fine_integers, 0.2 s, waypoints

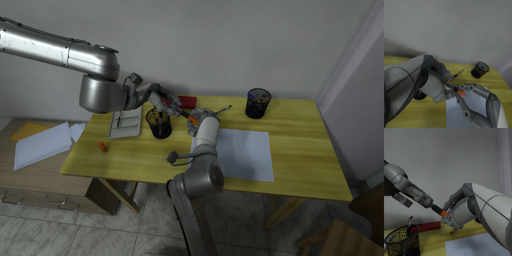R 608 -110 157, 70 50 -51, 71 -43 56, 9, tips 16 33 135, 25 59 135, 5 59 134, -12 69 132. L 608 -58 196, 4 -73 -69, -96 -20 17, 25, tips 15 -30 134, 25 -71 135, 7 -72 135, -11 -44 71. Base. Camera 199 -199 627, 61 14 -78, 16 -99 -6
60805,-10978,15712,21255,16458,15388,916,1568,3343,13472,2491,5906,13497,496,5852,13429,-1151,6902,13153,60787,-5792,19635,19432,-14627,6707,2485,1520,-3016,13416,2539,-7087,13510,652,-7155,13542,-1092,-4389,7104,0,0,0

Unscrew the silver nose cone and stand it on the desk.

60801,-10974,15713,21253,16460,15393,12,2374,7449,11616,2007,3438,12205,558,4613,12748,-1133,6929,13150,60730,-5906,19488,19435,-14623,6720,2523,1507,-2992,13418,2545,-7106,13515,650,-7095,13500,-1091,-4403,7145,0,0,2
